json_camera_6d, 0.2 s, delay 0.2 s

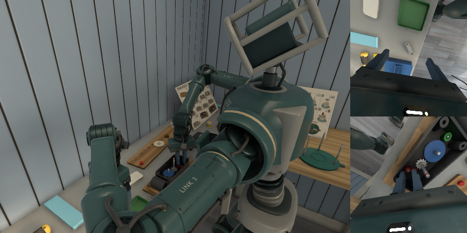R 27 206 926, 0 91 42, -95 13 -28, 18. L -178 237 584, 0 90 43, 85 23 -48, 99. Base. Camera 1494, 1 -90 -43
{"right": {"position": [0.027, 0.206, 0.926], "rotation": [0.305, 0.398, -0.865, -0.952, 0.129, -0.276], "gripper": 0.018}, "left": {"position": [-0.178, 0.237, 0.584], "rotation": [0.532, -0.362, 0.765, 0.847, 0.231, -0.480], "gripper": 0.099}, "base": [0.000, 0.000, 0.000]}

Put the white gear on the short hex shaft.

{"right": {"position": [0.010, 0.129, 0.923], "rotation": [0.305, 0.403, -0.863, -0.952, 0.125, -0.279], "gripper": 0.032}, "left": {"position": [-0.178, 0.237, 0.584], "rotation": [0.532, -0.362, 0.765, 0.847, 0.231, -0.480], "gripper": 0.099}, "base": [0.000, 0.000, 0.000]}
